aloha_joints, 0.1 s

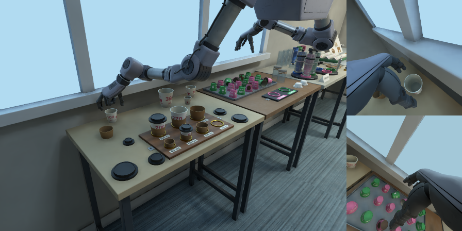R joints -14 42 135 26 -78 30, 404 -361 279, 0 0 -100, 100 0 0, 96, tips 15 -12 123, 26 105 124, 5 106 125, -16 106 122, -40 102 103. L joints 16 17 66 -17 -60 83, 540 500 93, 21 -7 -97, -28 -96 1, 81, tips 15 2 125, 25 -94 125, 5 -95 125, -11 -40 66, -27 -38 60. Torso joints 603. Base. Camera -409 902 514, 69 -58 -44, -64 -77 0
[0.271, 0.290, 1.152, -0.299, -1.054, 1.443, 0.85, 0.015, 0.002, 0.125, 0.025, -0.094, 0.125, 0.005, -0.095, 0.125, -0.011, -0.040, 0.066, -0.027, -0.038, 0.060, -0.245, 0.741, 2.362, 0.449, -1.356, 0.515, 1.00, 0.015, -0.012, 0.123, 0.026, 0.105, 0.124, 0.005, 0.106, 0.125, -0.016, 0.106, 0.122, -0.040, 0.102, 0.103, 0.603, 0.000, 0.000, 0.000]

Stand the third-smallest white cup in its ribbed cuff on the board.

[0.319, 0.274, 1.041, -0.347, -1.001, 1.492, 0.84, 0.015, 0.002, 0.125, 0.025, -0.094, 0.125, 0.005, -0.095, 0.125, -0.011, -0.040, 0.066, -0.027, -0.038, 0.060, -0.245, 0.744, 2.362, 0.452, -1.354, 0.517, 1.00, 0.015, -0.012, 0.123, 0.026, 0.105, 0.124, 0.005, 0.106, 0.125, -0.016, 0.106, 0.122, -0.040, 0.102, 0.103, 0.603, 0.000, 0.000, 0.000]
